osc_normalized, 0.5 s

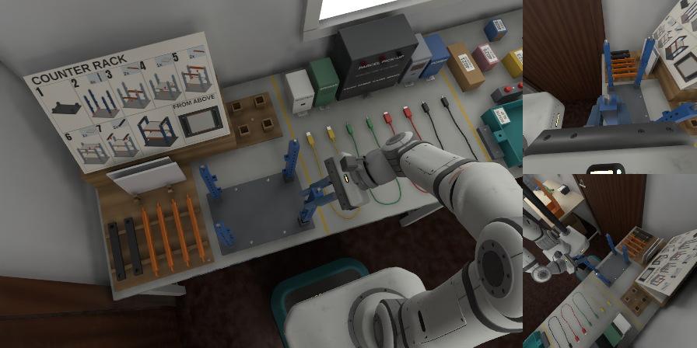R 371 73 1090, 5 80 -60, 100 -7 0, 20. Camera 206 235 1894, 30 -10 -95, -35 -94 -1

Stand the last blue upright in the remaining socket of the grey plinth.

[-0.006, 0.006, -0.071, 0.000, 0.000, 0.014, 0.98]
